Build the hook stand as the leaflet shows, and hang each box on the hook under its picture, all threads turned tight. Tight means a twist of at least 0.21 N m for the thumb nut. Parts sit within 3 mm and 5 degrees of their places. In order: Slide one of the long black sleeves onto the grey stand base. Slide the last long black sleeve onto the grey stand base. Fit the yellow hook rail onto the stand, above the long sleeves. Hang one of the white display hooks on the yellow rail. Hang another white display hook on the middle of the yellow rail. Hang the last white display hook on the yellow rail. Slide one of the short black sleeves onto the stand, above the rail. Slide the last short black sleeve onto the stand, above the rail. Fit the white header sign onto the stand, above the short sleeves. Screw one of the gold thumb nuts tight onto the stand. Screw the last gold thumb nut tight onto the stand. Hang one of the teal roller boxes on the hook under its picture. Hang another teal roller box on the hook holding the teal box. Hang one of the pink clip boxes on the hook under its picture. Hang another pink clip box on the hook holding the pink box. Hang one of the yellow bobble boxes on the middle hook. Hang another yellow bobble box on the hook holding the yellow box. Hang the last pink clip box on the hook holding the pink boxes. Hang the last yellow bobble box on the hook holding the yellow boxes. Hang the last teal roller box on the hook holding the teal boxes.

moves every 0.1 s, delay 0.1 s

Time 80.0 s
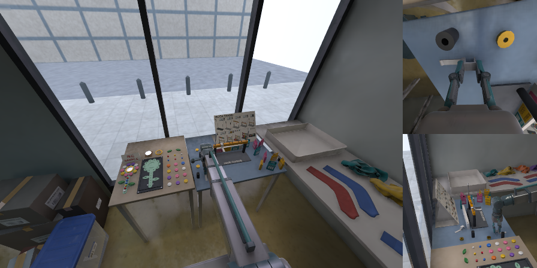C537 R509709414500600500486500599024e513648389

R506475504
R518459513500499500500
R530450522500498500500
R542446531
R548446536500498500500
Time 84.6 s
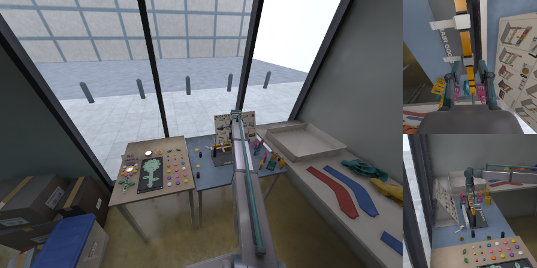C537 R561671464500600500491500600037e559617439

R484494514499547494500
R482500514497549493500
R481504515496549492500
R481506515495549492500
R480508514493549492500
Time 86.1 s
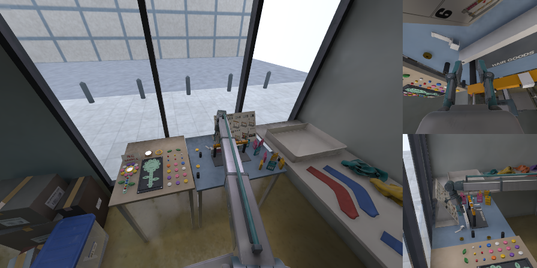C537 R535688480486593467592500461034e542633473

R480528509496535503500
R486520506497525502500
R492511503499514501500
hold
hold
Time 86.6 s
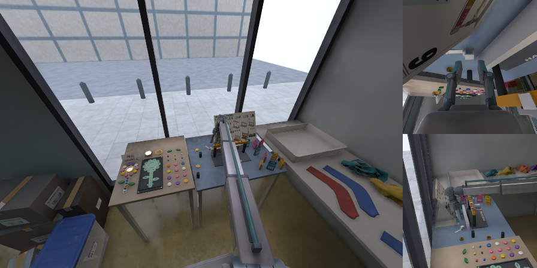C537 R528697483471591472569500428034e544644475

hold
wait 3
R496510497
R492521493
R490529491
R491528491
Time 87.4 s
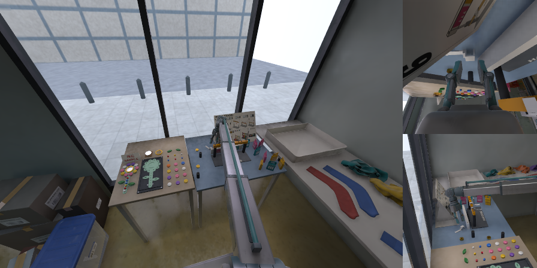C537 R527700483471591472568500427034e543646473

R494519494
hold
R499503499
R500501499500500500466
hold
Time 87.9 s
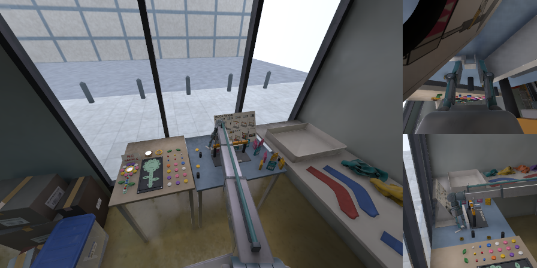C537 R524708480471591472569500427034e541653471

R500500500
hold
hold
hold
hold
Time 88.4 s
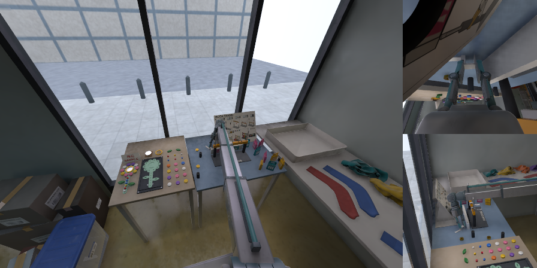C537 R524708480471591472569500427024e541653471

hold
R500486500
R501471500500499500500
R505451498501492499500
R511439496502482498500
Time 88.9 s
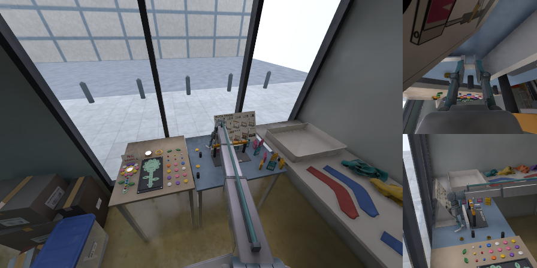C537 R524704480471591472569500427024e541650471

R518439494504471497500
R524447492505462497500
R528456491505456497500
R530462491506454497500
R533465491506453498500
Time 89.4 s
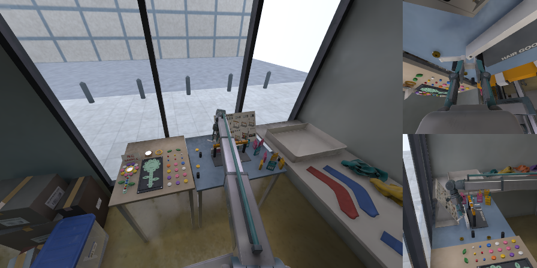C537 R532682478486594469592501460024e540628470

R537466489505453499500
R544467487503452500500
R551469484500452500500
R552476484498453499500
R550485486497453498500
